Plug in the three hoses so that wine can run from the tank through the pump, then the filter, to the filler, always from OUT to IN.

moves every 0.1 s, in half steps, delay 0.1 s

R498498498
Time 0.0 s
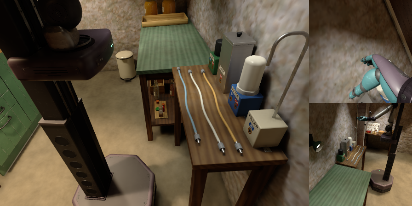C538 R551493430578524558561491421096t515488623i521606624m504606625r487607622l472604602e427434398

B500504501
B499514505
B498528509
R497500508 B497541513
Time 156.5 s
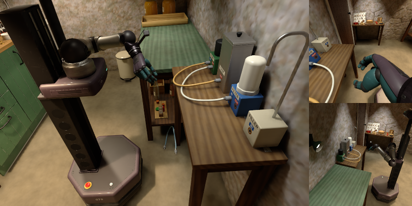C538 R492612448562578490484500401041t515519624i524574625m507575626r490540566l479539560e396598534

hold
hold
R500500500
hold
hold
R500500498
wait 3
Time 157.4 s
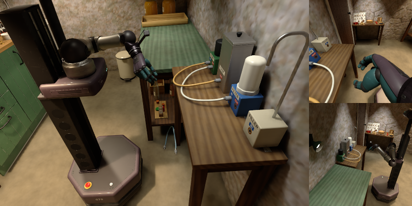C538 R492612448561578490484500401041t515519624i524574625m507575626r490540566l479539560e396598534

R500502498502502498500
R503508496505504495500
R505514493510510492500
R508522489516514489500
R510528488521520486500
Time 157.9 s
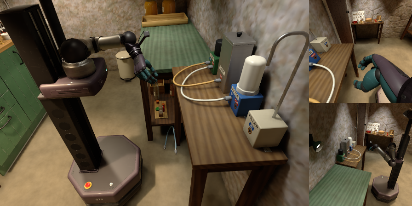C538 R493614447564576490480505402041t515519624i524574625m507575626r490540566l479539560e397598534

R513536484528524481500e527484507
R513544482533530478500e533482506
R514552478538538472500e540480505
R513560476542544471500e546482504
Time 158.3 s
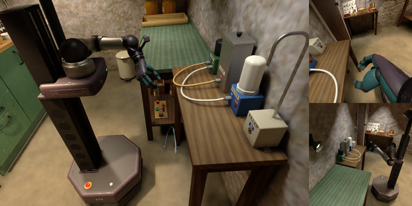C538 R495620445571570492467524409041t515519624i524574625m507575626r490540566l479539560e403596535

R511566474547552466500e550480503
R507572471552558463500e557476502
R504578468554566461500
R498584467559576458500
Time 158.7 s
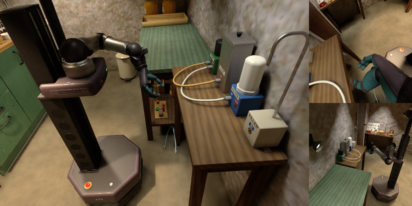C538 R498631441581558486450554432041t515519624i524574625m507575626r490540566l479539560e411592535

R494590468563584457500
R485596469565592455500e577466492
R479600472568600454500e580468486
R472602476570610454500e583466483
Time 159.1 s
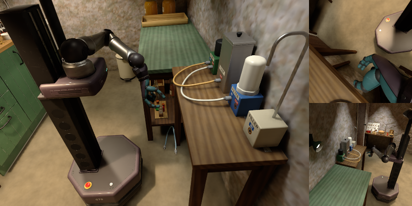C538 R496646435581546464446582483041t515519624i524574625m507575626r490540566l479539560e423587534

R464606483574618453500e585466479
R459608490576626453500e590462474
R453608499578634453500e591464468
R451606513577642455500e588460465
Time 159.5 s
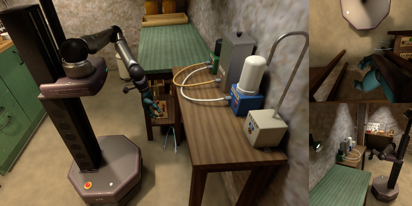C538 R490663432558548434480587545041t515519624i524574625m507575626r490540566l479539560e437582530

R451602525579648458500
R452598538579654458500
R459590547581660460500e587462449
R465582559580664462500e579466446
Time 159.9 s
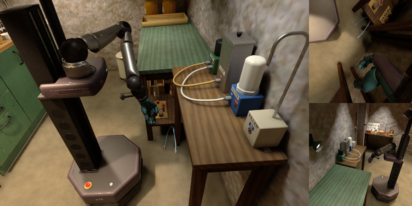C538 R481680437512571430549557566041t515519624i524574625m507575626r490540566l479539560e452574523

R471572566580666464500e576468441
R483560572580668464500e577460435
R492548574578670466500e574458428
R501536571577672468500e568460427
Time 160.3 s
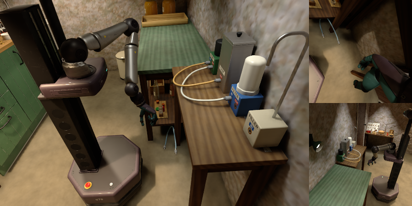C538 R476691449481594473597523512041t515519624i524574625m507575626r490540566l479539560e464569513

R508526569575670469500e563462426
R515516564575670471500e559462424
R518508556572666475500e556462419
R519502550568664476500e550464420
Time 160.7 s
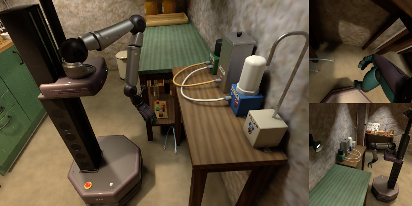C538 R478695462498596526573520434041t515519624i524574625m507575626r490540566l479539560e474563501

R519496542565660478500e546464419
R517490538561656481500e540464418
R514486533558650482500e535464419
R511484530554644486500e528466426
